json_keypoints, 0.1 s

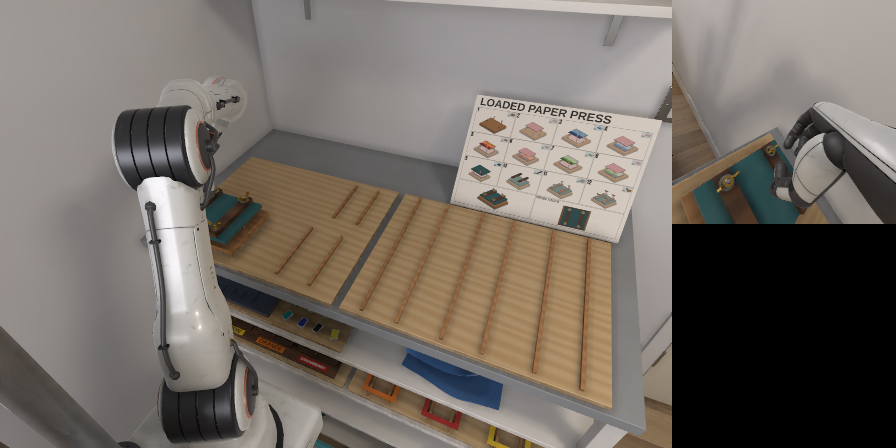R 462 405 124, 0 4 -100, -46 89 3, 14, tips 24 41 154, 24 92 156, 9 61 105, -14 57 93, -30 56 84. Base. Camera -103 -316 742, 66 36 -66, 44 -90 -5
{"arm": {"points": [461.8, 400.6, 244.3, 469.6, 390.0, 123.8, 453.9, 419.9, 124.9], "thumb": [24.2, 41.4, 154.5], "index": [24.4, 91.7, 156.5], "middle": [9.3, 61.4, 104.9], "ring": [-13.8, 57.0, 93.3], "little": [-30.1, 55.9, 84.3]}, "base": [0.0, 0.0, 0.000]}

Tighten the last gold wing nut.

{"arm": {"points": [448.1, 415.3, 239.6, 457.0, 405.7, 119.1, 434.8, 431.6, 120.2], "thumb": [24.3, 41.5, 154.5], "index": [24.2, 91.4, 156.4], "middle": [9.3, 62.0, 104.4], "ring": [-13.8, 57.0, 93.2], "little": [-30.6, 55.9, 83.9]}}
